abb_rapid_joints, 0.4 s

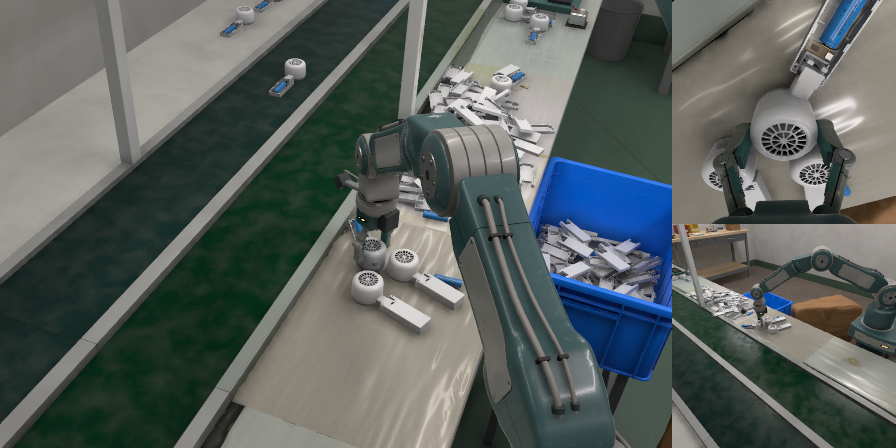R joints 55 59 66 0 54 152, 395 -529 28, 0 -1 -100, -45 -89 0, 51. Base. Camera 102 444 868, 28 -74 -61, -93 -38 4
MoveAbsJ [54.7,59.3,65.9,-0.2,54.3,152.3], vmax, fine, tool0;
g_MoveTo 51.3;
Set_base [0.0,0.0,0.0];

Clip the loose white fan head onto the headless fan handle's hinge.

MoveAbsJ [54.6,59.8,65.9,-0.2,53.7,152.4], vmax, fine, tool0;
g_MoveTo 42.0;
Set_base [0.0,0.1,0.0];
